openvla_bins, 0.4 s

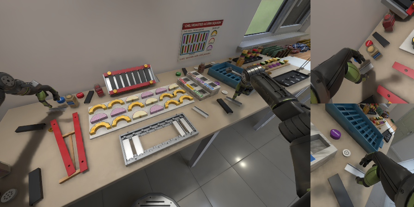R 510 -51 707, 0 73 69, 73 -47 49, 42, tips 15 19 124, 24 75 125, 7 75 125, -10 40 66, -21 39 59. L -563 -8 618, 0 73 69, 7 69 -73, 42, tips 15 -18 124, 24 -75 125, 6 -75 125, -10 -40 66, -21 -39 60. Base. Head 0 44. Camera 514, 0 -72 -70

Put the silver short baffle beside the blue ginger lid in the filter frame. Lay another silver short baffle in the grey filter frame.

128 129 129 128 128 128 111 128 128 128 128 128 128 128 128 128 128 128 128 128 128 128 101 141 152 128 116 115 111 128 128 128 128 128 128 128 128 128 128 128 128 128 128 128 128 128 128 128 128
